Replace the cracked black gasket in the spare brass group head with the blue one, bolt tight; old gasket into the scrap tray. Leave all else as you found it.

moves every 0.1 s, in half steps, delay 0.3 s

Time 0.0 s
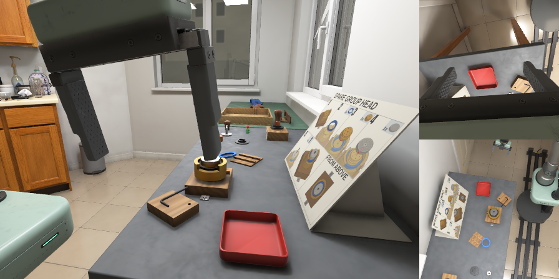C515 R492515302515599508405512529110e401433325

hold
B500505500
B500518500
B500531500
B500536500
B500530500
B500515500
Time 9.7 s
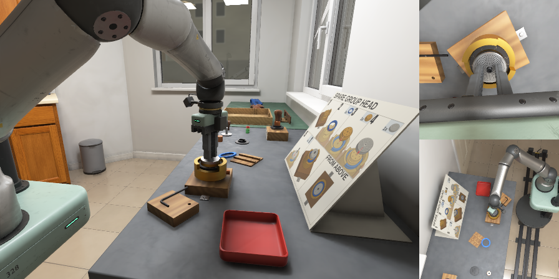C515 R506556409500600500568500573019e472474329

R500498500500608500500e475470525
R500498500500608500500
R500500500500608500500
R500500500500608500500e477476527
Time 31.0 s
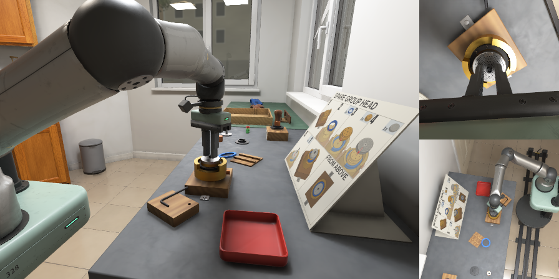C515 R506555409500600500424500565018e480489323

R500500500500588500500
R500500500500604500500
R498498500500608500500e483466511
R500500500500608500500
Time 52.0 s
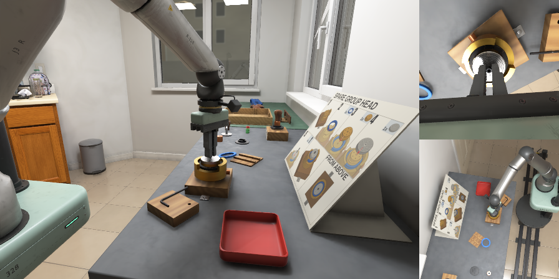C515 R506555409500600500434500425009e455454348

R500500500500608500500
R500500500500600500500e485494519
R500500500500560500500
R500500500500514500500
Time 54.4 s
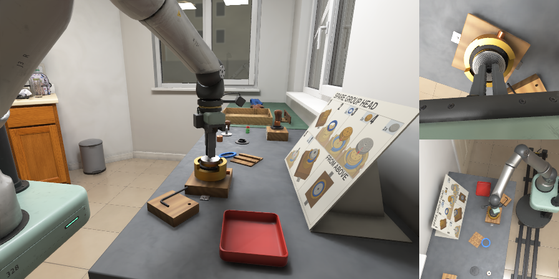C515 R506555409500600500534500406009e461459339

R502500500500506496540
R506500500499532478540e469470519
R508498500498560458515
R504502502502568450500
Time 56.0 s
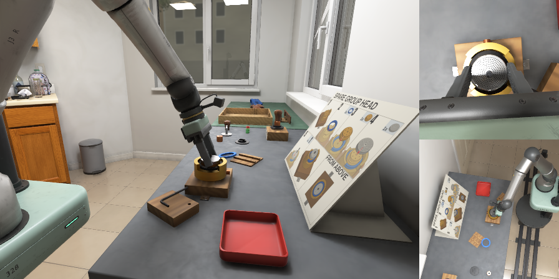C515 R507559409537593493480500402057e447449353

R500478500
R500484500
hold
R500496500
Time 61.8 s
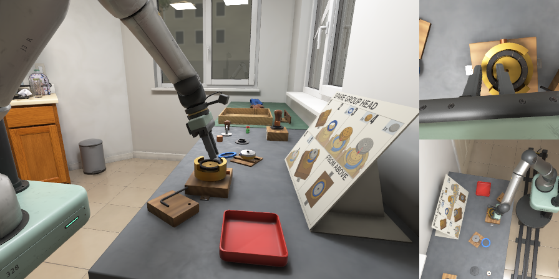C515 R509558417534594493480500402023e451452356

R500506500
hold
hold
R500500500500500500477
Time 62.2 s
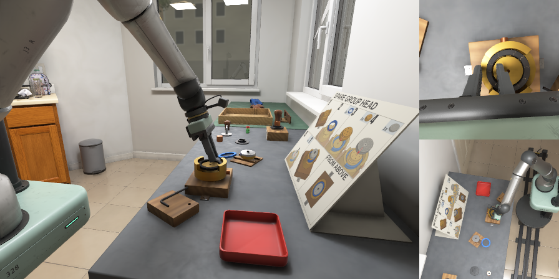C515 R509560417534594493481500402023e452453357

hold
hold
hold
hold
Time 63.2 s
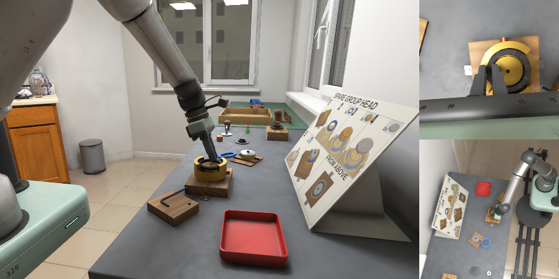C515 R509560417534594493481500402009e452453357

R521476437500496502500e482482455
R530492407500492502500e485484441
R533506387500488500500e481484437
R535510379500486500500e481488437
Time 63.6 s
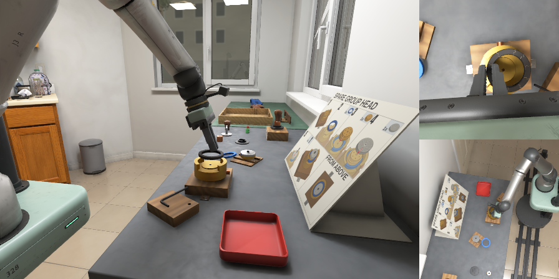C515 R509552414534594494481500402009e447449353

R535510379500486500500e485492437
R535510381500486500500e489498435
R535512381500486500500
R533524387498486500500
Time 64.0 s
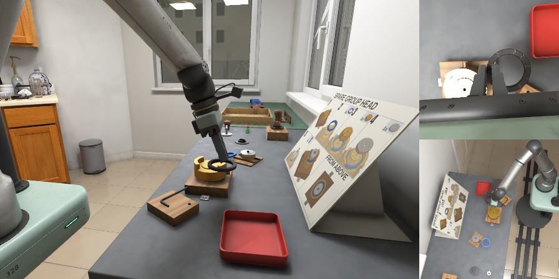C515 R516551390534594497490500401009e443446340

R530538399498488500500
R519550435500492500500
R507554470500496500500
R502536492
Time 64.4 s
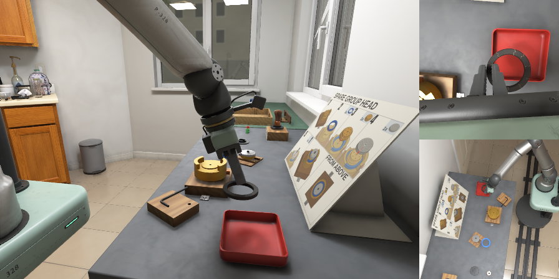C515 R523555364534594500501500400009e441446326

hold
hold
hold
R506518504
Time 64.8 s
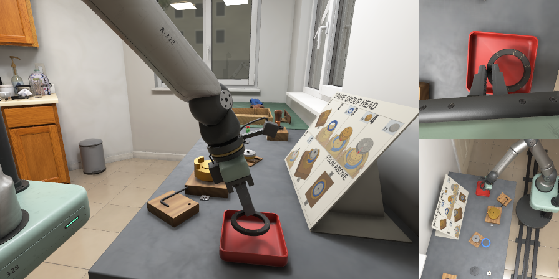C515 R526565355534594502505500400009e446451321

R512536505e528520501
R510536504500498498500e528520501
R504526500e518512505
R500520502500500500500e512508507
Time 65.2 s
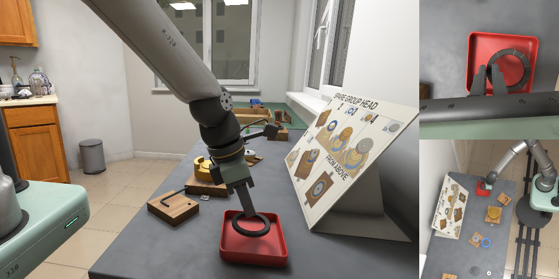C515 R526565355534594501505500400009e448451322

R500516500e510506504
R500512500
R500508500500500500514
R500504500
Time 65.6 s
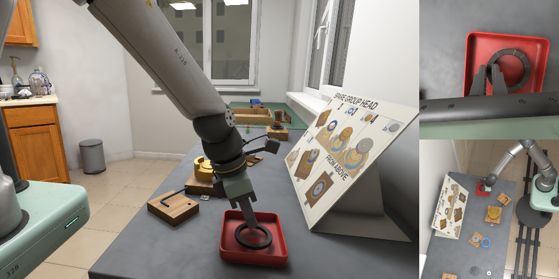C515 R528573356534594502505500400009e452455322

hold
hold
hold
hold
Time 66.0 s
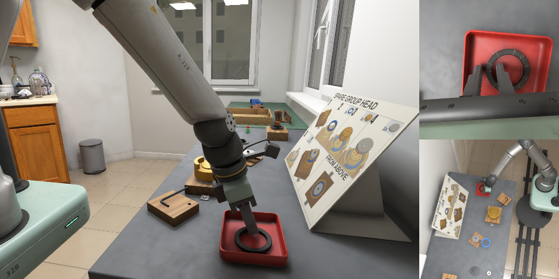C515 R528575356534594502505500400023e453455323

R500470500
R500436504
R499416526500500498500
R498416556498498498500
R494440588496498496500
R493468614496500496500e508496556
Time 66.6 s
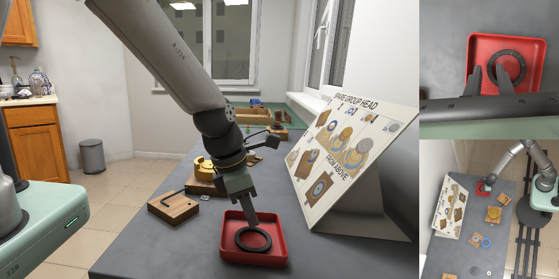C515 R528568356535594502505500400023e449452322

R495488626496500494500
R493498626496498494500
R493500626496498494500
R493500624496500494500e529522569
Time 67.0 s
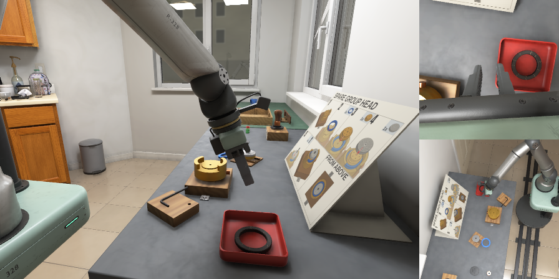C515 R527555371537593500506498400023e446448330

R493500626496500492500e529526571
R493500626496498492500e527530577
R493500626496498492500e525536581
R493500624494498492500e520542583
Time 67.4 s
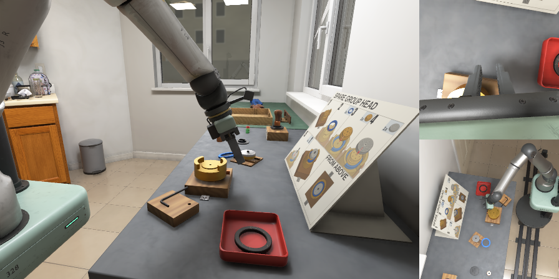C515 R526554402541591497506494400023e452452346

R491500624494498494500e516546587
R491500624496500494500e512550589
R493498626496500492500e508558592
R493502624496498494500
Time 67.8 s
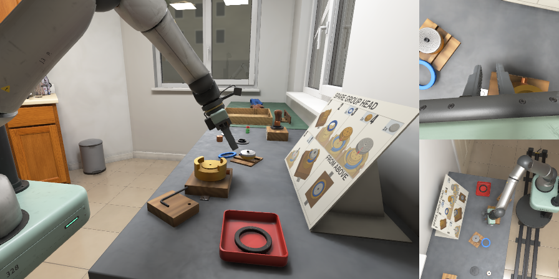C515 R525554430547588494507490401023e458460364

R493516618498498494500
R494532604498498494500
R497548570
R499552534
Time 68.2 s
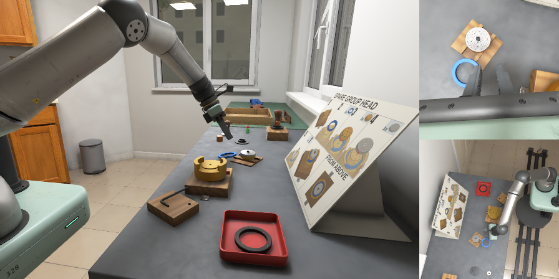C515 R523554458550586492507486401023e461473385

R502534510500500498500
hold
hold
hold
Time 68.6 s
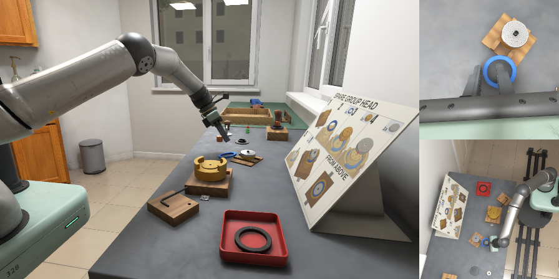C515 R523564474552585491507485401023e460487400

hold
R500500500
R500510502
R498530504
R498540504500500498500
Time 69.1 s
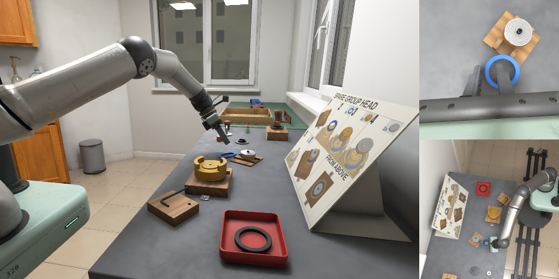C515 R523565475553584491507485401023e459488400

R500534500
R500522498
R502516498
R502512500
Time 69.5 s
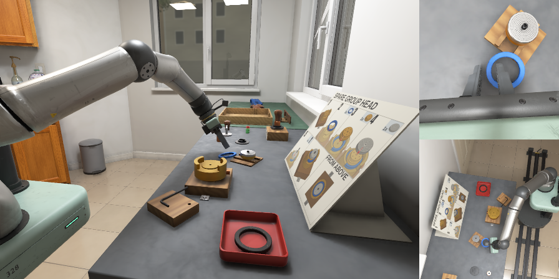C515 R523570475553584491507485401023e460490402

R502508500
R500504500
hold
hold
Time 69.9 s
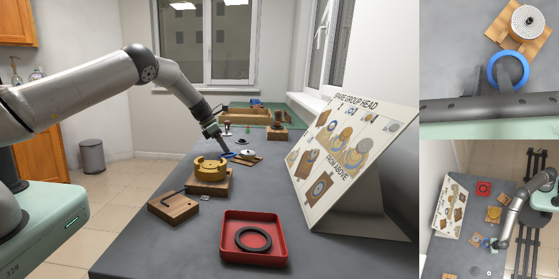C515 R523575475553584491507485401023e460492402

R502500500500500500477
hold
hold
hold
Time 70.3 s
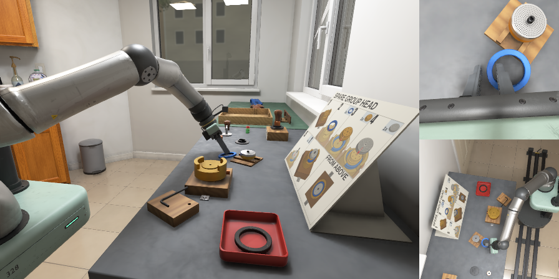C515 R523575475554584491507485401023e460492402

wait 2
R498480500e502492490
R500460500
R500440498502502502500
R498426496504504504500
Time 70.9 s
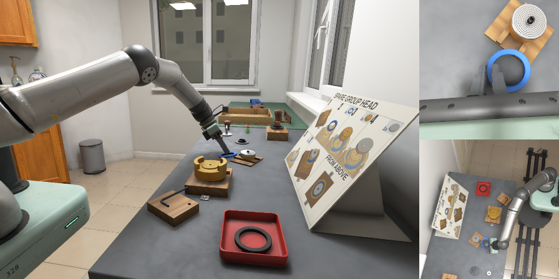C515 R523575475553584491507485401009e460492402

R495416480506508504500
R492420456508512506500
R485450423508514508500e503428426
R476482397508514510500e504426410
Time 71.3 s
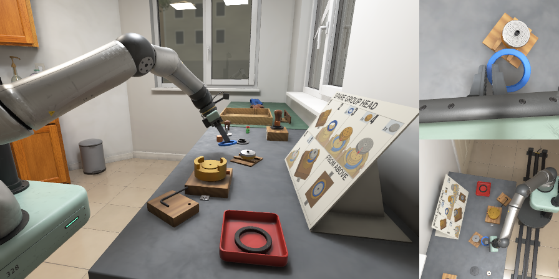C515 R523563474552585492505487401009e460487399

R475500387508514510500
R473502385507516512500
R473502385507516512500
R473502385508514510500e475444419
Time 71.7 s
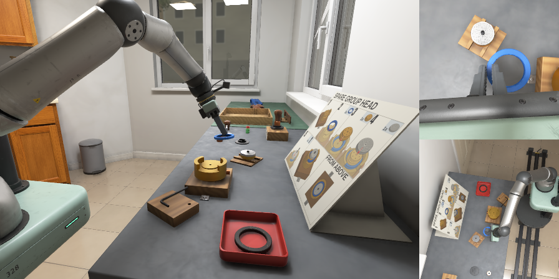C515 R518551456546588492495494400009e459471384

R475502393506512508500e473452427
R478504405504510506500e473462441
R483512431502506506500
R490518456500504504500
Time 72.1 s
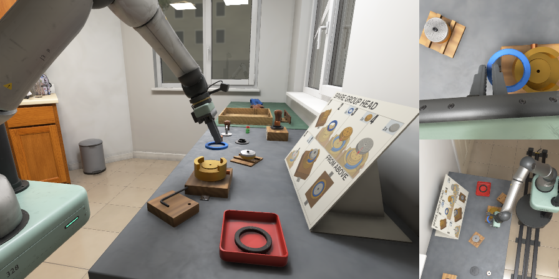C515 R512551430539592493485499401009e454457365

R495514478
R498504494
hold
hold
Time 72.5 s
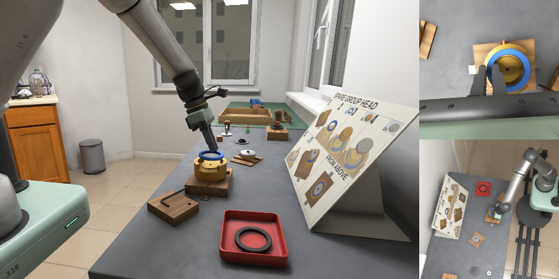C515 R509554417536593493480500402009e449451356

R498502500502500496500
R498506502502500494500
R498512502
R500518500
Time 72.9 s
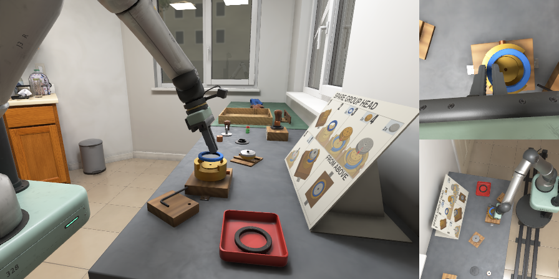C515 R509554417536593493480500402009e449451356

R500518498
R500516500
R500514500
R500512500
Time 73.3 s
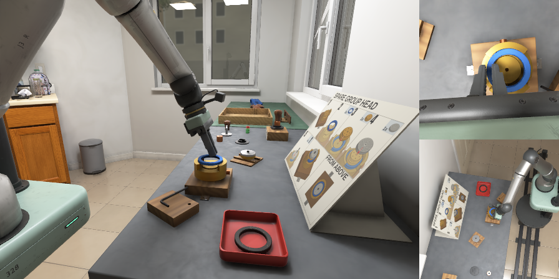C515 R508557417538592494480501402009e449451357

R500508500
R500506500500500500514
hold
hold
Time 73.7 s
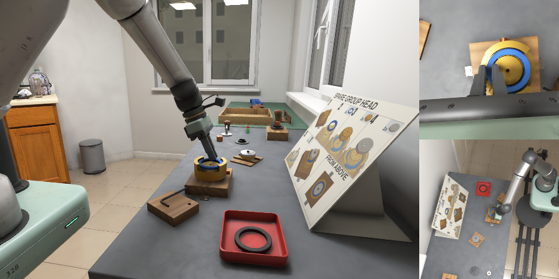C515 R508560417538592494480501402009e450452358

hold
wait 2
R504476504
R511454515500496500540
R532460543500488500540
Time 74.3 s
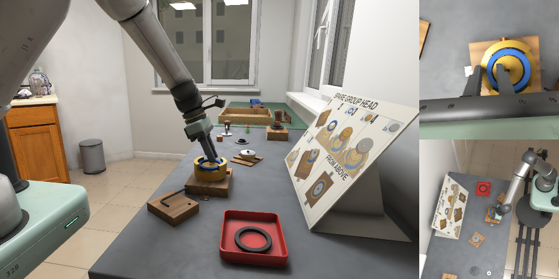C515 R508561417538592493480501402023e451452358

R555482574500478502540
R566500589500468504516e565562527
R570506591500462502500e569572529
R572510593500458500500e562576537
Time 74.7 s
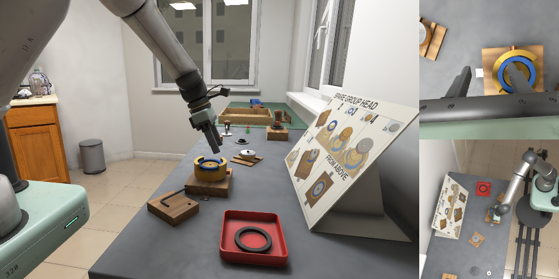C515 R512553421539592495485501401059e451452358

R568510595500458500500e556580544
R566514589500462498500e548584550
R562522583500466498500
R543534560500474498500
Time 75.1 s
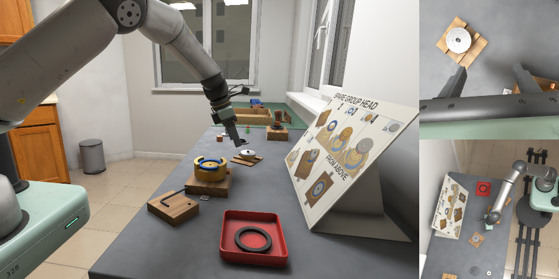C515 R529554444536593506516501401075e465467365

R525542535500484498500
R511526517
R504510506502498498500
hold
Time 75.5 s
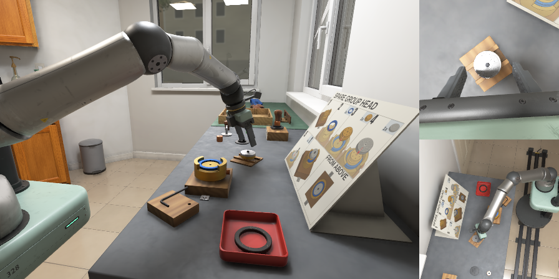C515 R541560459534593513537500407075e474485375

hold
R502520500
R502538498
R502538498
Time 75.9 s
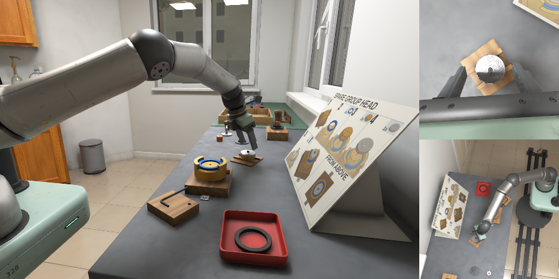C515 R542563460534593515539500408075e475488377

R500526500
R500520500
R500514500
R500506500
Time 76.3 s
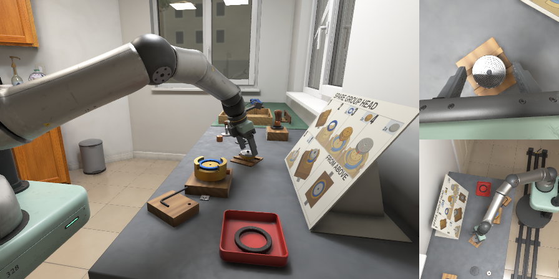C515 R542569460534593515539500408075e476490377

hold
R500500500500500500460
R500500500500500500460
R500500500500500500460
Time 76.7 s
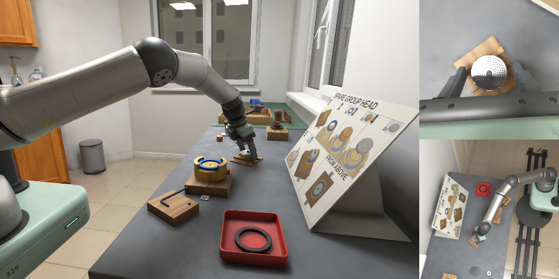C515 R542572460534593515539500408075e476492378

R500500500500500500490
R500500500500500500490
R500500500500500500490
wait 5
R500480500
R498456498500502500500
R494426490500508500500e489464487
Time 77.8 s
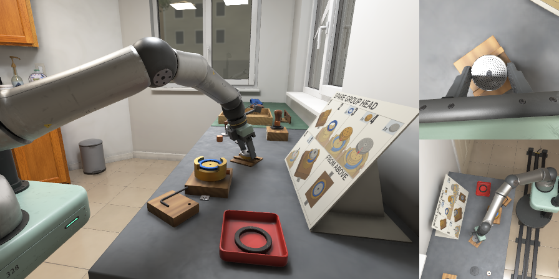C515 R542572460534593515539500408057e476492378

R485414475500514500500e485450477
R464422446500524502500
R442440417500532502500
R432464399498536502500
